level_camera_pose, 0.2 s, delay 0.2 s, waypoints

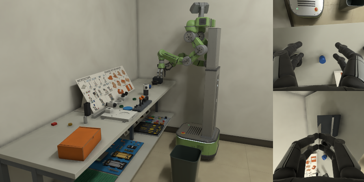R 351 410 2642, -75 62 24, 59 78 -20, 0, tips 19 -5 145, 18 5 145, -18 5 145, -18 -5 145. L 271 451 2366, 0 100 -1, -46 0 -89, 90, tips 18 53 147, 18 -53 146, -18 -53 147, -18 53 146. Base. Camera 596, 0 25 97, 100 2 0
R588602910425562524559578480000t500500500i500500500m500500500r500500500 L568613841500600499454500411090t500500500i500500500m500500500r500500500 B500500500

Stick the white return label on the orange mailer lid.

R588602909426563524560578481000t500522487i500472483m500472483r500531479 L568612840500600500454500411090 B472518500
